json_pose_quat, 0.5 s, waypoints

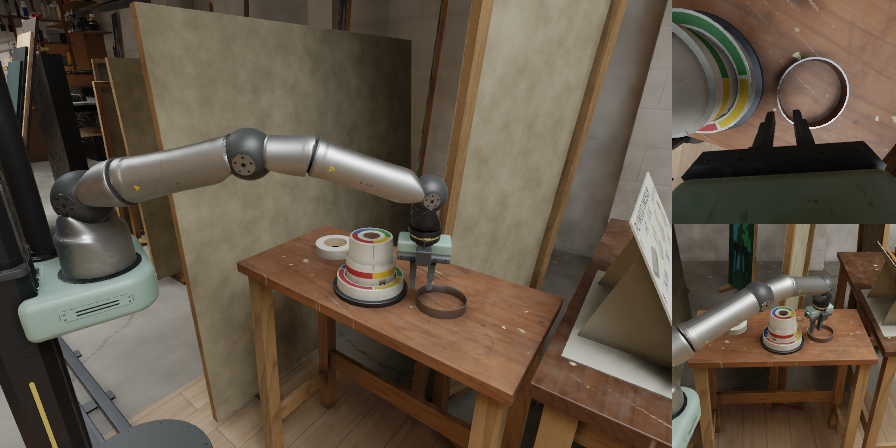R 628 -428 65, 11 8 -99, 66 -75 1, 25. Base. Camera 27 -936 502, 54 76 -36, 81 -58 0
{"arm": {"position": [0.628, -0.428, 0.065], "rotation": [0.020, -0.933, -0.352, -0.065], "gripper": 0.025}, "base": [0.000, 0.000, 0.000]}

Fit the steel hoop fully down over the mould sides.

{"arm": {"position": [0.628, -0.422, 0.047], "rotation": [0.000, -0.869, -0.496, -0.003]}}
